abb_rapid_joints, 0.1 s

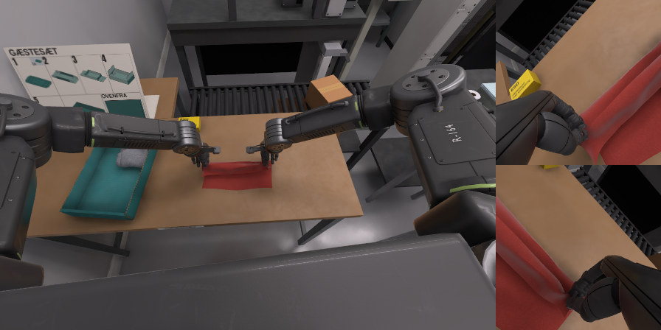R joints 82 30 -123 96 55 -51 85, 475 -115 846, -34 -1 -94, 94 1 -34, 0, tips 15 35 103, 18 46 106, 7 45 106, -11 39 103, -23 41 92. L joints 83 27 -124 93 60 -48 77, 486 97 854, -34 4 -94, -93 12 34, 0, tips 14 -39 102, 18 -47 106, 7 -43 104, -10 -39 102, -23 -42 92. Torso joints 818. Base. Head -7 60. Camera 121 -8 1471, 49 -6 -87, -12 -99 0
T_ROB_R: MoveAbsJ [81.8,29.6,-123.3,95.7,55.5,-50.6,84.9], vmax, fine, tool0;
T_ROB_R: g_MoveTo 0.0;
T_ROB_R: Set_thumb [15.2,35.0,103.4];
T_ROB_R: Set_index [18.4,45.9,105.5];
T_ROB_R: Set_middle [7.4,45.0,105.6];
T_ROB_R: Set_ring [-10.7,39.1,102.6];
T_ROB_R: Set_little [-23.1,40.8,91.5];
T_ROB_L: MoveAbsJ [83.3,26.6,-123.5,92.9,59.6,-48.2,77.3], vmax, fine, tool0;
T_ROB_L: g_MoveTo 0.0;
T_ROB_L: Set_thumb [14.5,-39.5,101.9];
T_ROB_L: Set_index [17.6,-47.2,105.7];
T_ROB_L: Set_middle [6.7,-43.3,104.2];
T_ROB_L: Set_ring [-10.4,-39.5,102.5];
T_ROB_L: Set_little [-23.3,-41.8,91.8];
Set_torso [817.8];
Set_base [0.0,0.0,0.0];
Set_head [-6.8,60.2];

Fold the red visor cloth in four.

T_ROB_R: MoveAbsJ [81.6,29.4,-123.3,95.8,57.8,-51.0,83.6], vmax, fine, tool0;
T_ROB_R: Set_thumb [19.1,70.3,80.0];
T_ROB_R: Set_index [16.3,24.0,93.8];
T_ROB_R: Set_middle [3.8,32.2,98.7];
T_ROB_R: Set_ring [-10.7,39.9,102.6];
T_ROB_R: Set_little [-23.0,40.7,91.5];
T_ROB_L: MoveAbsJ [82.9,26.7,-123.7,93.2,61.4,-48.6,76.3], vmax, fine, tool0;
T_ROB_L: Set_thumb [18.6,-69.9,80.8];
T_ROB_L: Set_index [16.4,-25.0,94.7];
T_ROB_L: Set_middle [4.5,-34.0,99.2];
T_ROB_L: Set_ring [-10.4,-39.4,102.5];
T_ROB_L: Set_little [-22.8,-42.0,91.4];
Set_base [0.0,-0.2,0.0];
